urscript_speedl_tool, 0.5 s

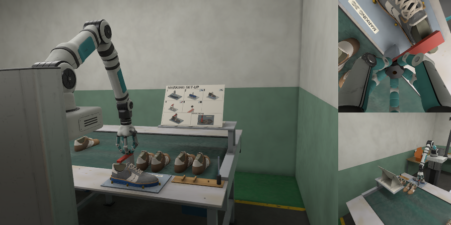R -243 435 1346, 0 100 -1, -94 0 34, 29, tips 0 -22 146, 22 -8 146, 14 18 146, -14 18 146, -22 -7 146. Base. Camera 578, -1 17 99, 100 5 0

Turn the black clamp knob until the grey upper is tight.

speedl(in_tool([0.000, 0.000, 0.000, -0.01, 0.00, 1.93]), a=5)
rq_move(231)
set_thumb([0.000, 0.000, 0.000])
set_index([-0.001, 0.001, -0.002])
set_middle([0.000, 0.000, 0.000])
set_ring([0.000, 0.000, 0.000])
set_little([0.000, 0.000, 0.000])
set_base([0.000, 0.000, 0.000])
